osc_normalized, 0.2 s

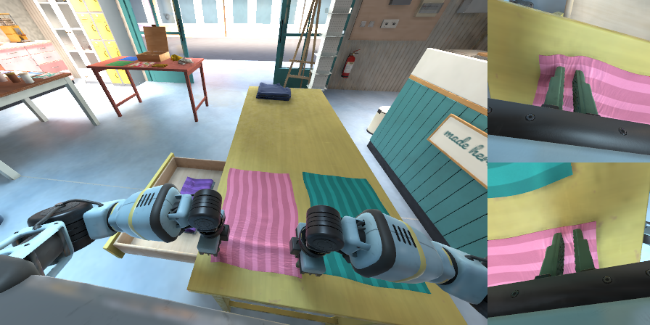R 351 -129 828, 0 1 -100, -100 -2 0, 14. L 356 126 828, 0 -1 -100, 100 3 0, 14. Base. Head 9 43. Camera 171 12 1368, 72 11 -68, 15 -99 0

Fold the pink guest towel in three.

[0.015, -0.005, 0.007, -0.007, -0.001, 0.000, 0.07, 0.011, 0.002, 0.007, 0.000, 0.000, 0.000, 0.11, 0.000, 0.000, 0.000, 0.000, 0.000]
